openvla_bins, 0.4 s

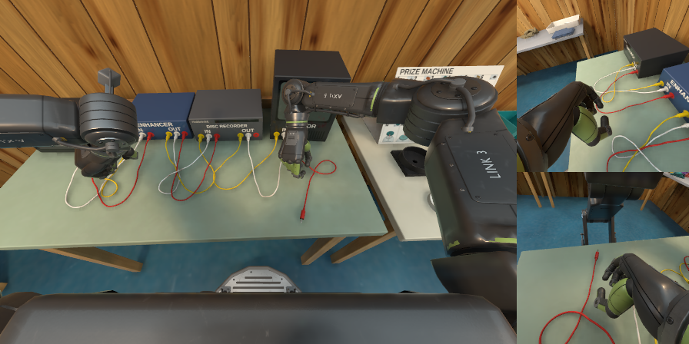R 144 -3 550, 42 64 64, -50 75 -42, 7, tips 18 31 107, 18 63 108, 6 43 74, -10 40 66, -22 39 59. L -339 -30 448, -8 22 97, 98 -16 11, 7, tips 18 -31 107, 18 -63 108, 6 -43 74, -10 -40 66, -22 -39 60. Base. Head 0 54. Camera 1325, 0 -59 -81

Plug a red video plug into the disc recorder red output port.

130 139 119 124 159 176 20 128 128 128 128 128 128 128 128 128 128 128 128 128 128 128 128 128 128 128 128 128 18 128 128 128 128 128 128 128 128 128 128 128 128 128 128 128 128 128 128 128 128
